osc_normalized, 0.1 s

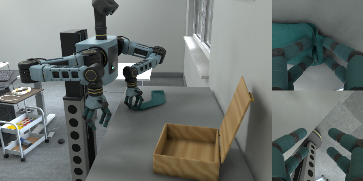R 170 -467 141, 0 0 -100, -70 -71 0, 33, tips 19 -25 131, 19 25 131, -19 24 131, -19 -24 131. L 223 41 17, 8 8 -99, -69 -71 -12, 16, tips 19 15 131, 19 -17 131, -19 -16 131, -19 20 130. Base. Camera 530 -1436 639, -19 93 -32, 98 19 -1

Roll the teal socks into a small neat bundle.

[0.000, 0.000, 0.000, 0.000, 0.000, 0.000, 0.40, 0.000, 0.000, 0.000, 0.000, 0.000, 0.000, 0.000, 0.000, 0.000, 0.000, 0.000, 0.000, 0.005, 0.005, -0.001, 0.000, 0.000, 0.000, 0.74, 0.000, -0.009, 0.000, 0.000, 0.000, 0.000, 0.000, 0.007, 0.000, 0.000, 0.010, 0.002, 0.000, 0.000, 0.000]
